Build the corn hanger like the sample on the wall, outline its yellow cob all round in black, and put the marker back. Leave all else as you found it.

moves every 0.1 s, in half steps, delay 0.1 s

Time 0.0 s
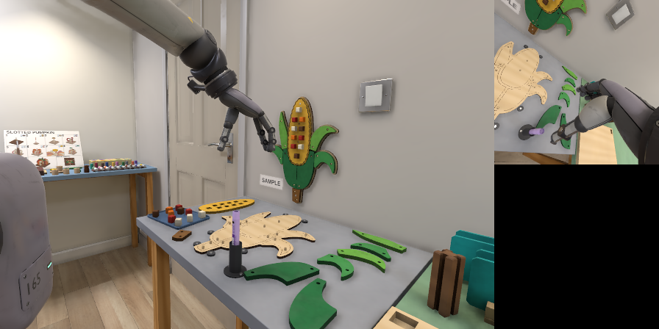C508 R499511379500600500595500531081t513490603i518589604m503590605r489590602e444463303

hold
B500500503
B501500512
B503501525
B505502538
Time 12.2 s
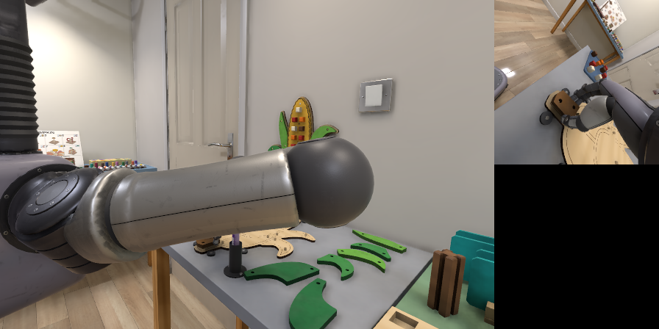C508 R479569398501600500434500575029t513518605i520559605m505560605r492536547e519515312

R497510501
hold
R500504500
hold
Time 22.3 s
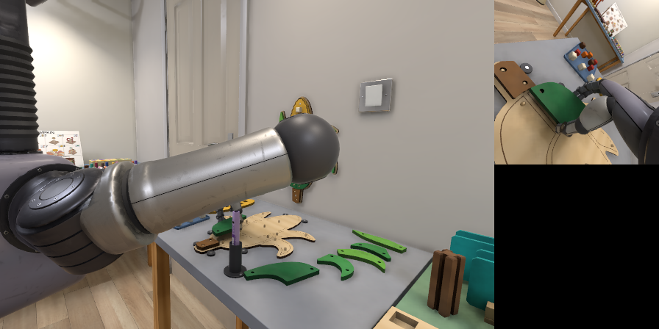C508 R490566418500600501427500568059t512502605i520573605m505574605r492536548e518508332

R497512501
R497510501
R497510501
R498510499
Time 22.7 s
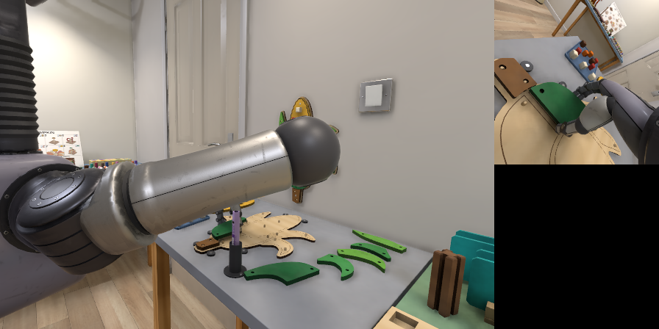C508 R489568418500600502427499569059t512502605i520573605m505574605r492536548e518509332

R498510499t502516500r500501499
R498508499
hold
hold
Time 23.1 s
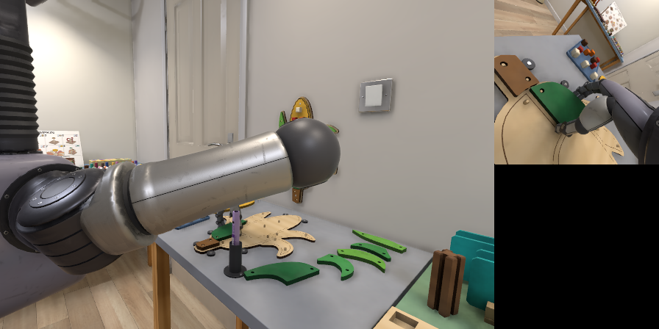C508 R489570418500600502427499569059t513502605i520573605m505574605r492537547e518510332

Rt500513500i500494500m500493499
R497498501t500505500i500498500m500497500
Rt500499500i500501500m500501500
Rt500498500i500502500m500502500
Rt500497500i500503500m500503500
Rt500497500i500504500m500504500
Rt500496500i500507500m500507500r500498503
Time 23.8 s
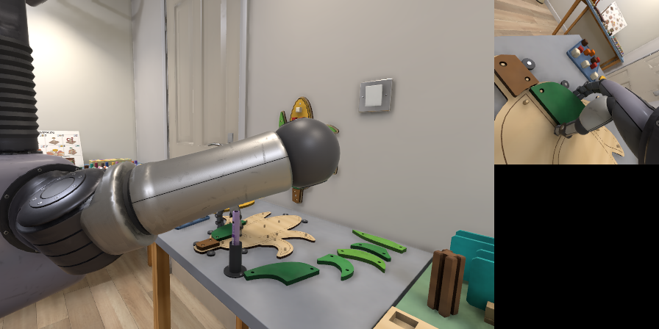C508 R489570418500600501427499569064t513499605i520575605m505576605r492537547e518510332

Rt500498500m500505500r500497505
Rr500498506
R500488500t500509500i500490500m500490500r500499506
R501470498500502500500t500511500i500489500m500488500
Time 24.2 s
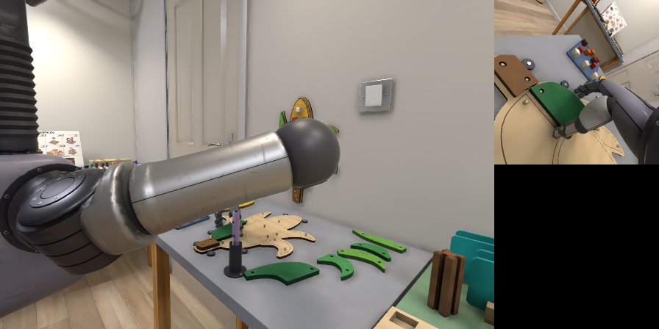C508 R489570418500600502427499569074t513496605i520582605m505582605r492534551e518510332

R514454496500508500500t500510500i500490500m500489500e501494482
R538444489500518500500t500496500i500496500m500501500
R569448484500532500500t500501500i500499500m500499500
R596460476500544500500t500508499i500497499m500495499r500500499
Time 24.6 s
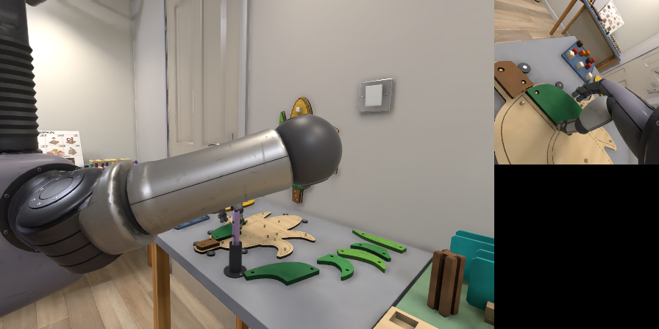C508 R492564417499600501430499572054t513505605i520570606m505571605r492534555e518509329

R611476473498556499500t500506500i500498500m500496500r500500501
R620484471498562499500t500503500i500499500
R621488472498570499500r500500501
R622490470498574499500e498510451
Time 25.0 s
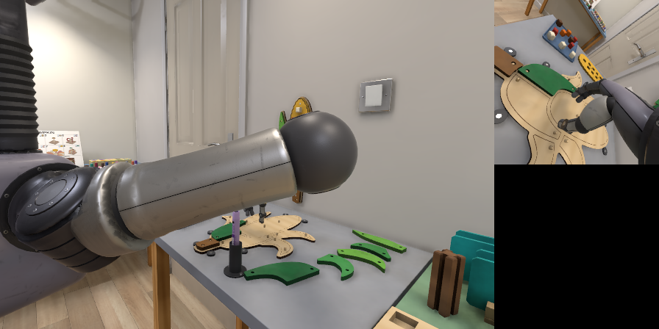C508 R510559413500600501454499589047t513509605i520568605m505569605r492534556e519509319

R622492470498576499500
R622494470500578500500
R621498472500578500500
R621500472501580498500
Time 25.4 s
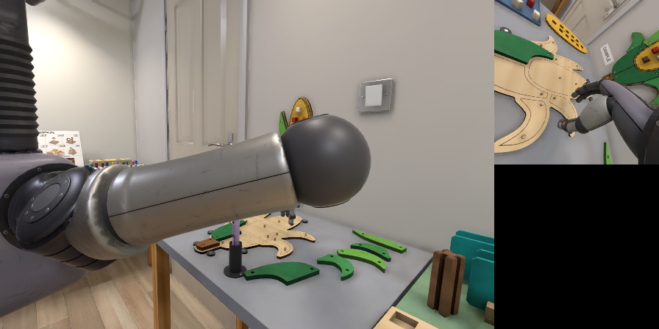C508 R531558407500600500497500600047t513509605i520568605m505569605r492534556e518510312

R623504473499578497500
R624506471498576499500e499492511
R621508472498570499500
R621510472500566500500
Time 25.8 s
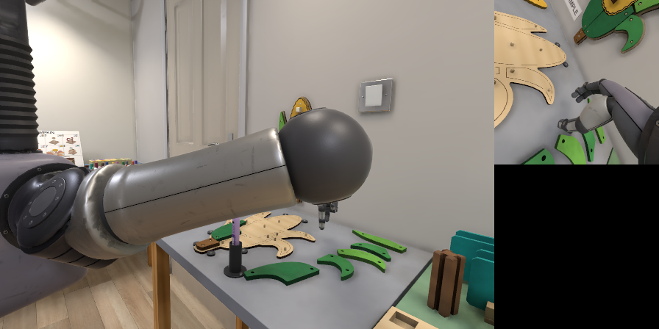C508 R552558402500600500542500591047t513509605i520568605m505569605r492534556e517508311

R614512473500556500500
R603516476501546498500
R580524481499534497500
R551532487499522497500
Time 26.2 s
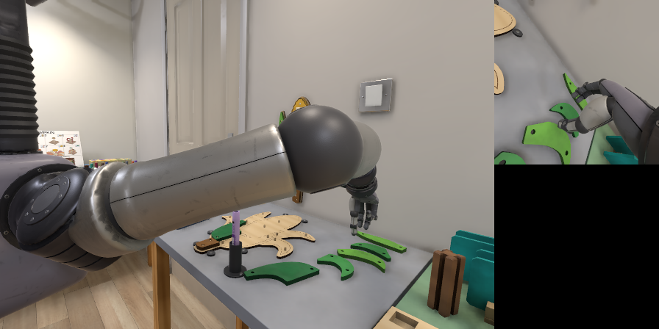C508 R573561397499600500571500571047t513509605i520568605m505569605r492534556e518507317

R526528494498512499500
hold
hold
R497500501
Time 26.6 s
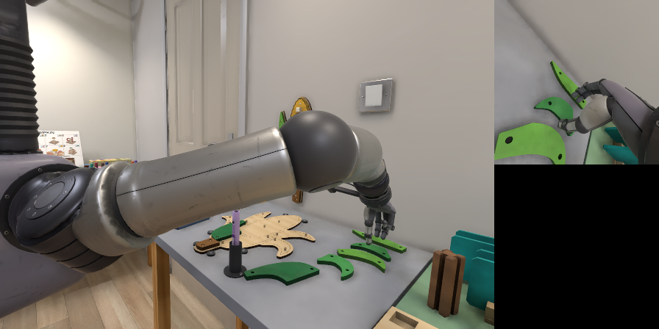C508 R580565395500600500578500563047t513509605i520568605m505569605r492534556e518508321

hold
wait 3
R500510500
R503522502501498498500
R503532502
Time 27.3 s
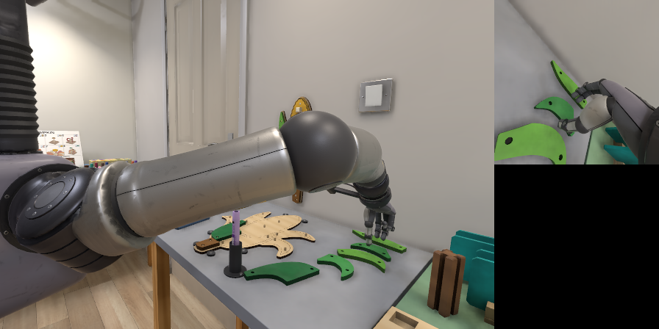C508 R580566396500600500578500563047t513509605i520568605m505569605r492534556e518508321

R502532501500498500500
hold
R497508501
hold
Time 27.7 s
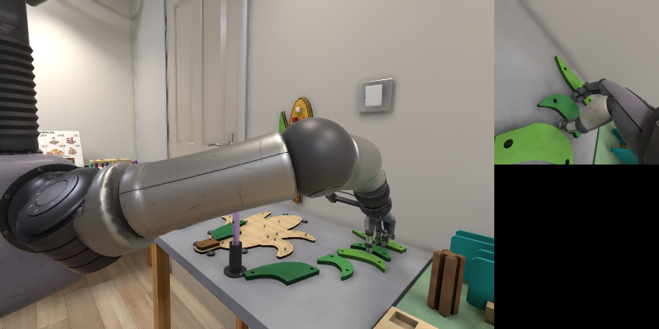C508 R580571396500600499577500564047t513509605i520568605m505569605r492534556e519510322

hold
hold
Rt500503500i500496500m500496500
R498498499t500504500i500495500m500495500
Rt500505500i500495500m500495500
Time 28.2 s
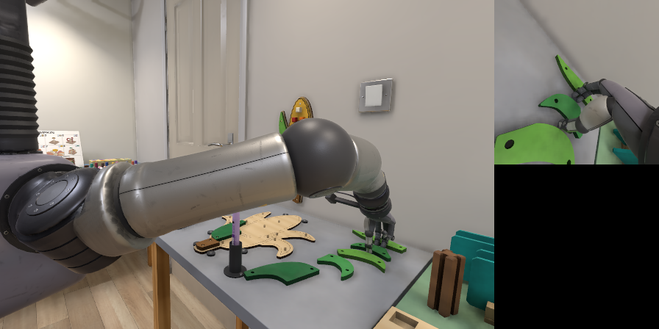C508 R580572396500600500577500564045t513510605i520568605m505568605r492534556e519510322

Rt500504500i500495500m500495500
Rt500504500i500495500m500495500
Rt500505500i500495500m500495500
Rt500500499i500495500m500497500
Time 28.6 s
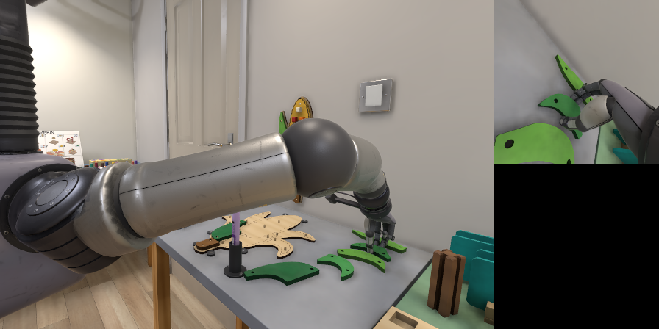C508 R580572396500600500577500564034t513515605i520561605m505562606r492534556e519510322

Rt500504499i500498499m500498499
Rt500511498i499497499m500496498r500500498
Rt501517497i499495499m500494498
Rt501518497i499493499m500493498r500500497
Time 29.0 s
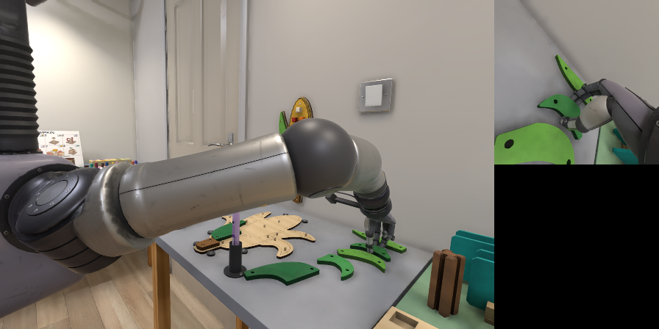C508 R580572396500600500577500564032t513515604i520559605m505560605r492534556e519510322

Ri499492498m500492497
Ri499491498m499491497r500500498
Rt501516496r500500498
Ri499492498r500500498
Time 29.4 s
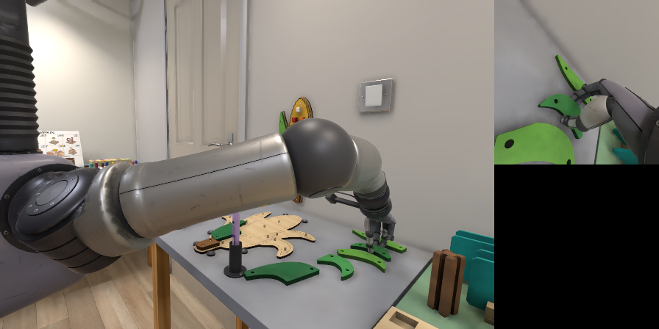C508 R580572396500600500577500564030t513517605i520559605m505560605r492534553e519510322

hold
Rr500500498
R497490501
R497476501e500502491
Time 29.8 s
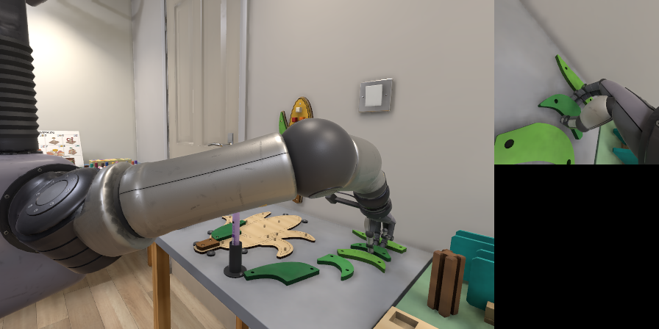C508 R580572396500600500577500564030t513517605i520559605m505560605r492534550e519510322

R488456505r500501498e497492489
R471440511500504500500
R444436526500508500500
R413448540500514500500
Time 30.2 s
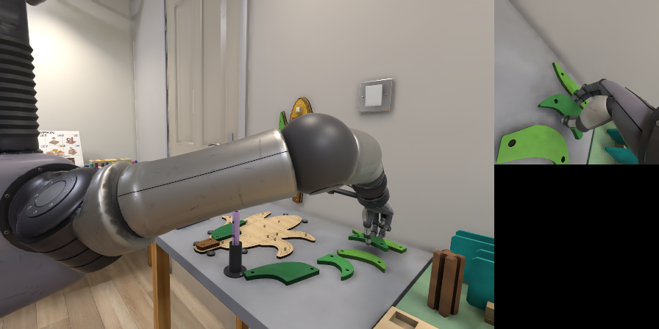C508 R578565397500600500578500563030t513517605i520559605m505560605r492535548e519509321

R388466552500518500500r500501499e481452512
R376482556500522500500e479452525
R374488557500524500500e476452539
R373490559500526500500e471450552
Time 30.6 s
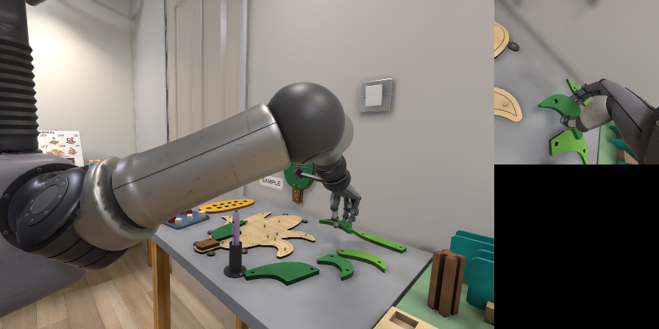C508 R560559406500600500584500554030t513517605i520559605m505560605r492536547e516501322

R373492559500528500500e466450564
R373494559500528500500e463454573
R374500560500528500500e457460581
R374504560500528500500e453468588
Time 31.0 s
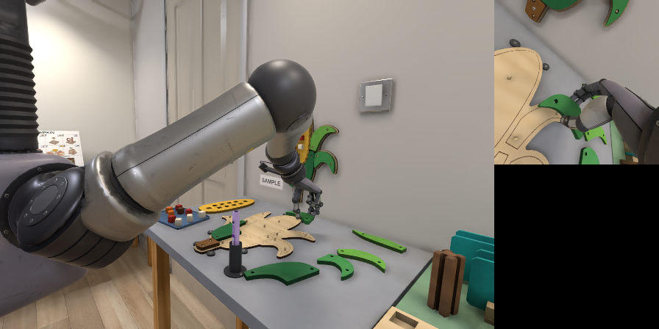C508 R539558416500600500592500540030t513517605i520559605m505560605r492536547e510492333

R373508559500528500500e446476591
R373510559502528501500e443482592
R373512559502526501500e438490594
R373512559502524501500e434498592
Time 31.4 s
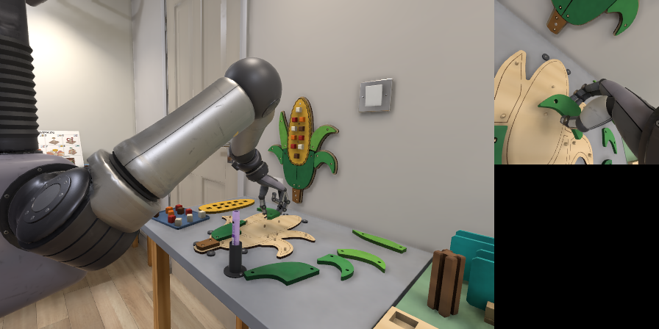C508 R517560427500600500597500524030t513517605i520559605m505560605r492536547e501487348

R379514556499520502500e435506587
R386518551499516502500e437512579
R410522541499512502500e447516565
R439530527500508500500e464518548
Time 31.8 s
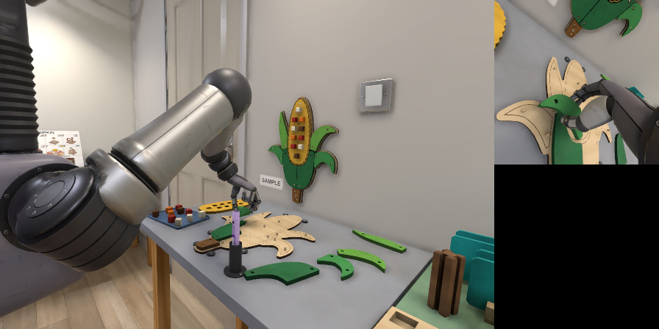C508 R497562436500600499599500513030t513517605i520559605m505560605r492536547e490487364

R466528515e481516530
R485518506
hold
R498500499
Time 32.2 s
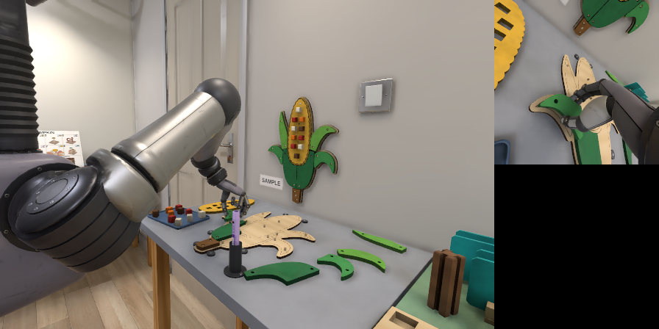C508 R491567439500600499600500510030t513517605i520559605m505560605r492536547e486490370

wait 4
R500500500502500501500
R500506500503500502500
R502510501505500503500
R500512500
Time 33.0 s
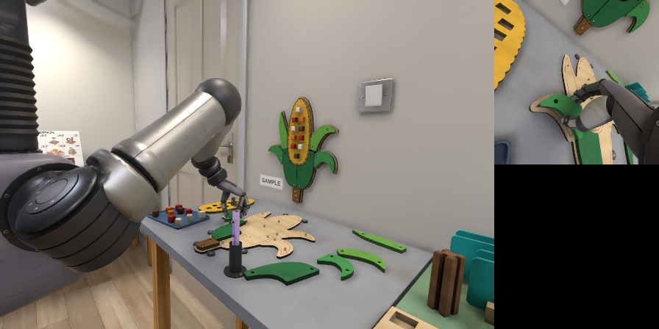C508 R492567439499600500599501510030t513517605i520559605m505560605r492536547e486490370

R500510500
R498510499
R498510499
R498510499t500516496m501492498r500501500
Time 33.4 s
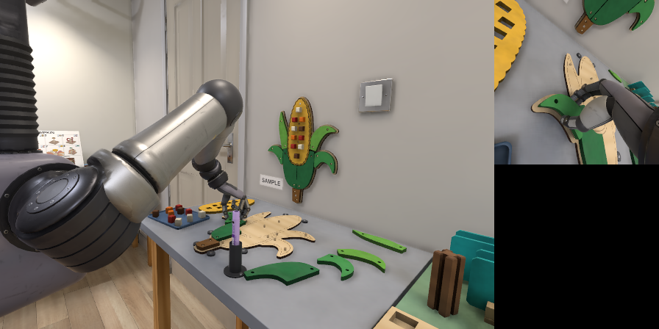C508 R492569439498600502599502510030t513517605i520559605m505560605r492536547e487491370

hold
hold
R498498499
R498492499
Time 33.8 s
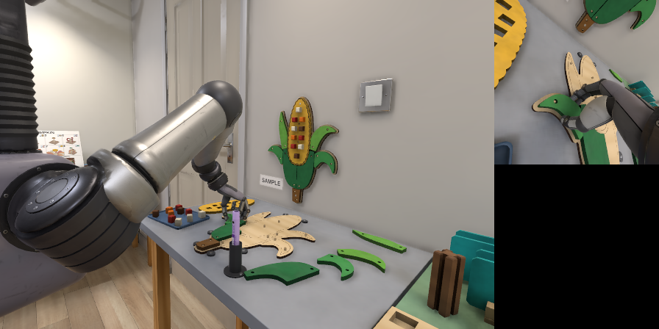C508 R492570439498600502599501510030t513516604i520559605m506559605r492536547e486491371

R498486499
R500482500
R500484500
hold
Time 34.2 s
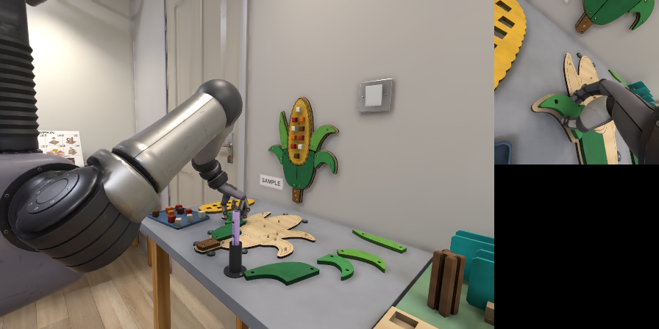C508 R492569439498600502599502510030t512517604i520558605m506560605r492537547e486490370

hold
hold
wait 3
R498500499498502499500t502517496
R496502500496506500500
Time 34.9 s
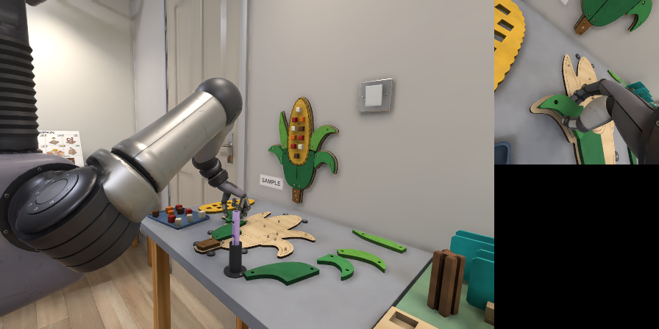C508 R492568439498600502599502510030t512517604i520558605m506560605r492537547e486490370

R496504500494506499500
R497506501496504500500
R498508499
R498510499
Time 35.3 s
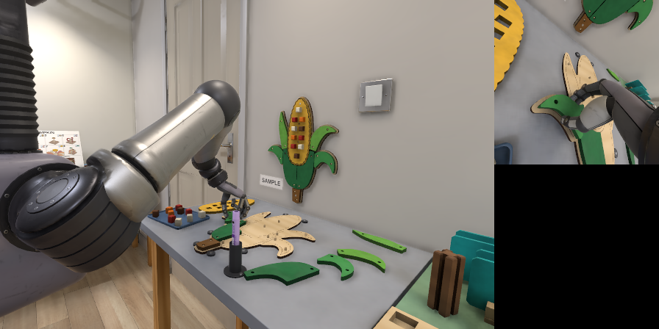C508 R492568439499600499600501507030t512517604i520559605m506560605r492537547e485491371

R498510499
R498510499t503516496m499492497
hold
R498504499
